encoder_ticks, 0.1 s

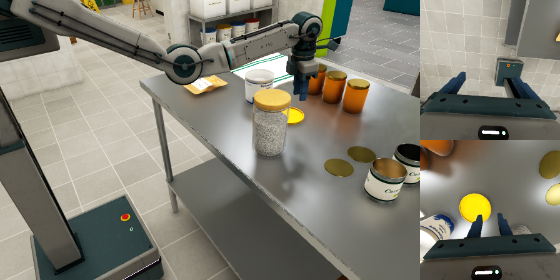R joints 54 23 46 13 -98 5, 746 -502 1017, 5 -1 -100, -36 -93 -1, 34. L joints -17 144 122 131 -49 25, 451 379 1251, 0 0 -100, 0 -100 0, 110. Torso joints 879. Camera 65 -1079 1459, 41 70 -58, 84 -54 -5
2665,2304,2566,2199,931,2108,34,1853,3685,3439,3540,1496,2332,110,879

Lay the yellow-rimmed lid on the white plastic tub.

2682,2295,2468,2188,977,2081,25,1854,3684,3440,3539,1496,2333,110,879
